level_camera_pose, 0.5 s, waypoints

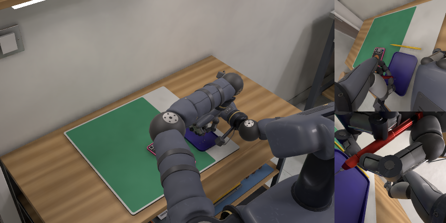R 177 961 1127, -26 64 73, -52 -72 45, 0, tips 35 65 102, 21 42 64, 5 40 64, -10 38 59, -22 38 55. L 151 956 974, 19 98 -7, 98 -19 7, 0, tips 18 -36 107, 18 -57 108, 6 -45 63, -11 -43 56, -22 -42 51. Base. Camera 1796, 2 66 75, 100 -2 0
R544740532474564573448428545000t500500500i500500500m500500500r500500500l500500500 L538739493519598493598481507000t500500500i500500500m500500500r500500500l500500500 B500500500

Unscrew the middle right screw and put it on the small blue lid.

Ri500500501 L537736495519598493598481507000t500493496i501505498l501500500
